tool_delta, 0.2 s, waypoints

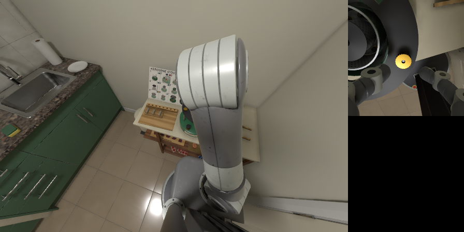R 254 641 414, 2 100 -1, 78 -2 -62, 44, tips 0 -36 176, 30 123 158, 0 31 178, -30 123 158. Base. Camera 1708, 0 84 54, 100 0 0

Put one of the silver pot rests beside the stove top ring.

R494493460500500499498t500502500i500501499m500501500r500501499 B500500500
